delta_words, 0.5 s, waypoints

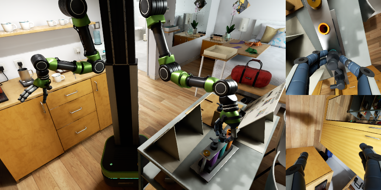R -646 546 822, -45 77 -46, -29 -61 -74, 126, tips 0 -75 146, 12 74 147, -12 74 147. L 374 579 562, -1 100 1, 30 1 -95, 29, tips 0 24 145, 12 -22 146, -12 -22 146. Base. Camera 744, 0 53 85, 100 0 0

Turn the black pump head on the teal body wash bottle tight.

R right 0i500500500m500500500 L cw 61 close 22t500478491i500518494m500518494 B500500500
